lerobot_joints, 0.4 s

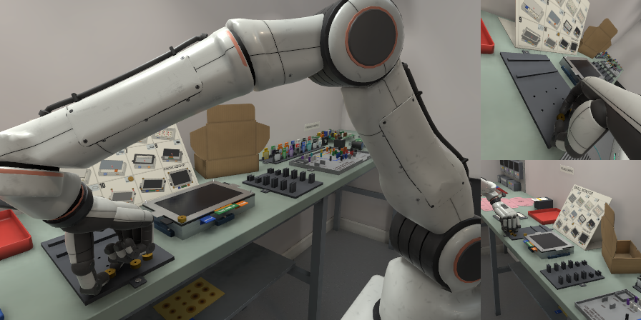R joints -54 27 87 -67 103 91, 491 366 6, 2 -3 -100, 50 -86 4, 5, tips 24 46 154, 26 83 156, 9 62 103, -14 57 91, -30 56 83. Torso joints 355. Base. Camera 11 531 339, 66 -71 -25, -73 -68 -2
{"j1.pos": -54.5, "j2.pos": 26.7, "j3.pos": 87.2, "j4.pos": -67.4, "j5.pos": 103.1, "j6.pos": 91.3, "grip.pos": 4, "thumb_x.pos": 24.4, "thumb_y.pos": 46.4, "thumb_z.pos": 153.8, "index_x.pos": 25.6, "index_y.pos": 83.4, "index_z.pos": 155.9, "middle_x.pos": 9.1, "middle_y.pos": 61.8, "middle_z.pos": 102.6, "ring_x.pos": -13.9, "ring_y.pos": 57.4, "ring_z.pos": 91.5, "little_x.pos": -30.1, "little_y.pos": 56.0, "little_z.pos": 82.6, "t1.pos": 354.7, "forward.pos": 0.0, "left.pos": 0.0, "turn_left.pos": 0.0}

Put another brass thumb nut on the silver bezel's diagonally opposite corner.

{"j1.pos": -51.2, "j2.pos": 17.9, "j3.pos": 95.3, "j4.pos": -66.9, "j5.pos": 93.1, "j6.pos": 85.1, "grip.pos": 0, "thumb_x.pos": 25.3, "thumb_y.pos": 50.2, "thumb_z.pos": 153.1, "index_x.pos": 26.0, "index_y.pos": 79.4, "index_z.pos": 155.1, "middle_x.pos": 9.1, "middle_y.pos": 61.2, "middle_z.pos": 95.9, "ring_x.pos": -13.8, "ring_y.pos": 57.4, "ring_z.pos": 85.2, "little_x.pos": -29.9, "little_y.pos": 57.7, "little_z.pos": 77.4, "t1.pos": 354.8, "forward.pos": 0.0, "left.pos": 0.0, "turn_left.pos": 0.0}
